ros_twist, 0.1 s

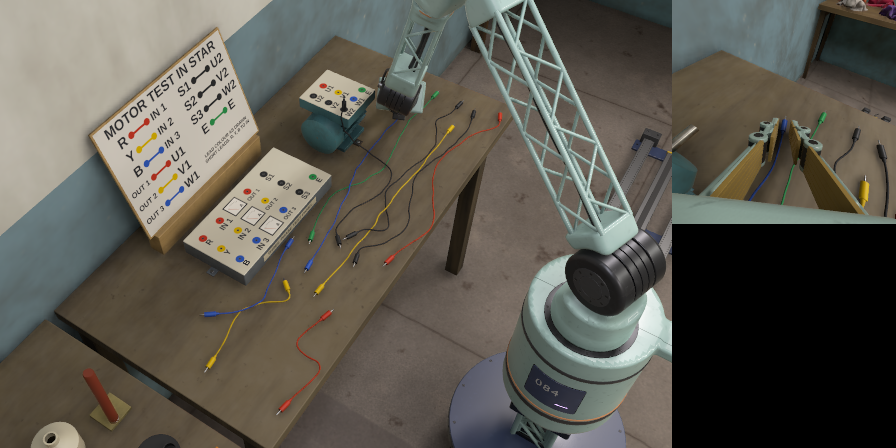R -400 -709 833, -66 -29 -70, -41 91 0, 22. Base. Camera 1029 17 2281, -51 -35 -78, -55 83 -1

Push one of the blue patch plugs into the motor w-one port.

twist: {linear: {x: -0.011, y: -0.006, z: -0.005}, angular: {x: -0.01, y: 0.11, z: 0.00}}
gripper: {position: 0.022}
cmd_vel: {linear: {x: 0.000, y: 0.000}, angular: {z: 0.00}}
